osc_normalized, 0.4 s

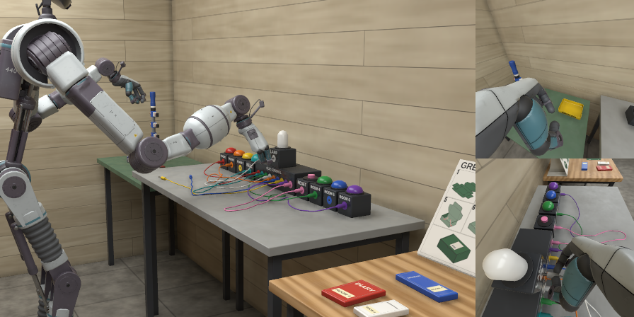R 845 -269 120, 49 33 -80, -13 -89 -45, 0, tips 25 44 133, 28 71 135, 9 55 80. L 594 554 301, 30 -36 -88, -76 -64 0, 10, tips 24 -37 133, 26 -80 135, 9 -54 93. Base. Camera -360 -2345 553, 45 87 -17, 89 -46 -1

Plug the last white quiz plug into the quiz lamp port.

[0.016, 0.000, -0.001, 0.000, 0.000, 0.000, 0.98, -0.012, -0.076, 0.030, -0.010, 0.061, 0.027, 0.000, 0.000, 0.000, 0.000, 0.000, 0.000, 0.000, 0.000, 0.000, 0.84, 0.000, 0.000, 0.000, 0.000, 0.000, 0.000, 0.000, 0.000, 0.000, 0.000, 0.000, 0.000]
